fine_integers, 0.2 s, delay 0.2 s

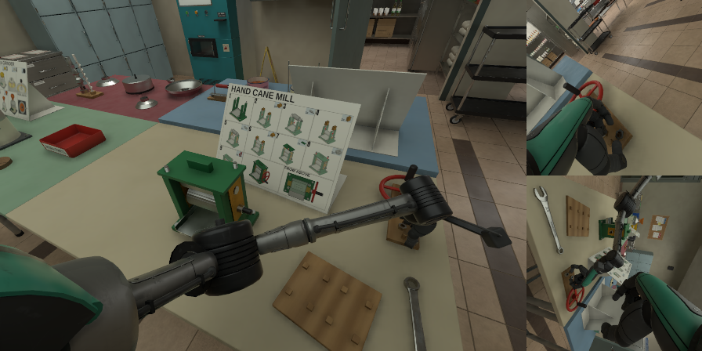R 469 -299 1081, 80 16 -58, -20 98 1, 26, tips 15 19 124, 15 76 125, 6 43 74, -10 40 66, -21 39 60. L 575 -120 828, 0 0 -100, -94 33 0, 16, tips 17 -26 107, 17 -69 108, 6 -44 75, -10 -40 66, -21 -39 60. Base. Head 26 33. Camera 135 39 1306, 68 36 -64, 43 -90 -5
46874,-29907,108100,-2098,21774,1205,2575,1453,1876,12410,1476,7579,12501,618,4322,7415,-976,4045,6598,-2145,3862,5997,57471,-11972,82798,-18118,25627,-18,1558,1700,-2559,10656,1737,-6878,10790,618,-4354,7457,-1003,-4048,6626,-2095,-3878,5983,0,0,0,4494,5778

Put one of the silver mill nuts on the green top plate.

46855,-29908,108139,-2097,21769,1204,2582,1473,1918,12408,1471,7623,12498,616,4330,7432,-979,4049,6600,-2126,3861,6008,57435,-11919,80653,-18284,25493,-28,1579,1702,-2543,10663,1755,-6854,10719,616,-4282,7411,-1010,-4063,6581,-2138,-3864,5990,2,-18,2,4489,5780
